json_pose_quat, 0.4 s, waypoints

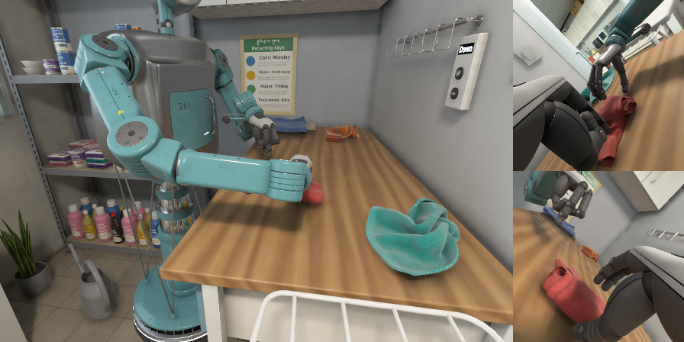R 540 -98 885, -3 57 -82, -5 82 57, 62, tips 15 8 124, 21 85 125, 4 85 125. L 403 19 925, 34 -22 -91, -77 49 -41, 0, tips 21 -44 80, 17 -47 124, 6 -43 75. Base. Camera 707 -697 1163, -41 84 -36, 90 43 -2
{"right": {"position": [0.540, -0.098, 0.885], "rotation": [0.007, 0.028, -0.953, -0.301], "gripper": 0.062, "thumb": [0.015, 0.008, 0.124], "index": [0.021, 0.085, 0.125], "middle": [0.004, 0.085, 0.125]}, "left": {"position": [0.403, 0.019, 0.925], "rotation": [0.098, -0.469, 0.858, -0.183], "gripper": 0.000, "thumb": [0.021, -0.044, 0.080], "index": [0.017, -0.047, 0.124], "middle": [0.006, -0.043, 0.075]}, "base": [0.000, 0.000, 0.000]}

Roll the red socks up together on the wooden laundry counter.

{"right": {"position": [0.540, -0.098, 0.875], "rotation": [0.006, 0.028, -0.954, -0.299], "index": [0.021, 0.086, 0.125]}, "left": {"thumb": [0.021, -0.045, 0.080], "index": [0.016, -0.048, 0.125]}}
